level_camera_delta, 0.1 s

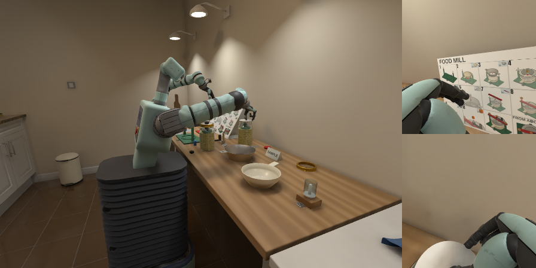R 320 231 1246, -4 96 29, 99 1 10, 17, tips 13 19 105, 13 59 105, 6 37 55. L 82 109 1461, 32 94 -12, -35 0 -94, 81, tips 13 10 103, 18 -89 104, 3 -90 105. Base. Camera 1210, -1 25 97, 100 2 0

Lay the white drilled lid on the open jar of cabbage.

R500503500500500500498t500500500m500500500 L500500500500500500500t500500500i500500500m500500500 B500500500
